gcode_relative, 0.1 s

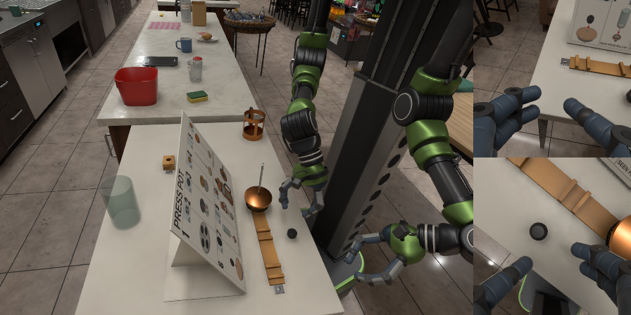R 383 164 82, 21 6 -98, 41 -91 3, 45, tips 0 -29 146, 12 28 147, -12 37 147. L 377 370 91, 80 -19 -57, -24 -97 0, 24, tips 0 21 146, 12 -20 147, -12 -20 146. Base. Camera 791 506 642, -40 -68 -62, -88 48 5

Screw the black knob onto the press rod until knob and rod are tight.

T1 G91 G1 X5.0 Y6.5 Z-3.2 A-0.7 B2.2 C-0.2 S40.5
T1 M100 (thumb) 0.0 2.6 0.0
T1 M100 (index) 0.0 -1.2 0.0
T1 M100 (middle) 0.0 6.9 0.0
T2 G91 G1 X0.0 Y0.0 Z0.0 A0.0 B0.0 C0.0 S23.9
